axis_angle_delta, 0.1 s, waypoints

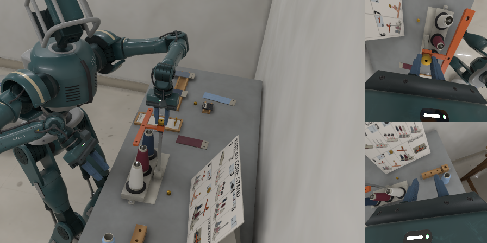R 451 -284 296, 69 18 -70, 25 -97 0, 40. L 448 60 292, 2 1 -100, -94 -35 -2, 23. Base. Camera 1122 -1060 1283, -37 71 -60, 85 52 9

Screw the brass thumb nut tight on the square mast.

right position: 0.0 0.0 0.1; rotation: -0.27 0.95 0.18 0.7
left position: 0.0 0.0 0.0; rotation: 0.02 0.00 -1.00 38.6; gripper: 0.0
base: 0.0 0.0 0.0
